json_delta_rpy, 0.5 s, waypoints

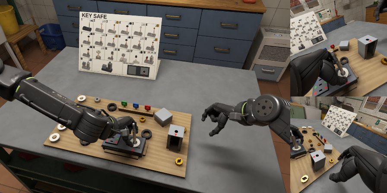R 509 -268 142, -17 37 -91, 91 42 0, 30, tips 13 10 105, 13 69 105, 6 36 62, -8 34 56, -18 33 50. L 451 -38 80, -1 -38 -93, -100 0 1, 27, tips 12 -12 104, 13 -67 105, 5 -36 62, -8 -34 55, -18 -33 50. Base. Camera 82 -174 638, 70 18 -69, 24 -97 -1

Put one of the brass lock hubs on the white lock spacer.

{"right": {"position": {"x": -0.1, "y": 0.0, "z": 0.1}, "rotation": {"roll": -0.1, "pitch": 0.0, "yaw": 0.0}, "thumb": {"thumb_x": 0.0, "thumb_y": -0.3, "thumb_z": 0.0}, "index": {"index_x": 0.0, "index_y": 0.2, "index_z": 0.0}, "middle": {"middle_x": 0.0, "middle_y": -0.1, "middle_z": 0.0}, "ring": {"ring_x": 0.0, "ring_y": 0.0, "ring_z": 0.1}, "little": {"little_x": 0.2, "little_y": 0.8, "little_z": -0.5}}, "left": {"position": {"x": 31.6, "y": 23.8, "z": 64.7}, "rotation": {"roll": -1.8, "pitch": 0.1, "yaw": -10.4}, "thumb": {"thumb_x": 0.3, "thumb_y": 0.4, "thumb_z": 0.0}, "index": {"index_x": 0.1, "index_y": -0.6, "index_z": 0.0}, "middle": {"middle_x": 0.0, "middle_y": 0.0, "middle_z": 0.1}, "ring": {"ring_x": 0.0, "ring_y": -0.1, "ring_z": -0.4}, "little": {"little_x": 0.4, "little_y": 0.2, "little_z": 0.3}}, "base": {"forward": -0.2, "left": 0.1, "turn_left": 0.0}}
